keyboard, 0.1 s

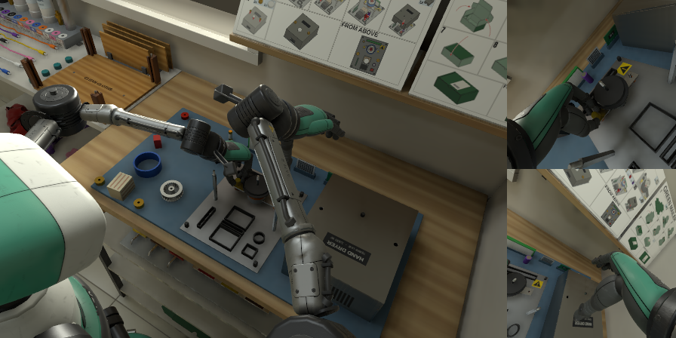R 121 517 515, 24 97 6, 67 -21 71, 96, tips 15 -12 123, 21 106 124, 4 106 125, -13 107 122, -28 104 102. L -12 760 641, 0 100 -1, -78 -1 -63, 10, tips 15 -31 124, 25 -56 126, 7 -57 126, -10 -40 66, -22 -39 59. Base. Camera 811, 3 75 66, 100 -4 0

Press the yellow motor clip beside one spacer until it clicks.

L> x10 thumb 0 -6 -1 index -1 3 0 middle -1 2 0 ring 0 -1 -3 little 1 0 -2
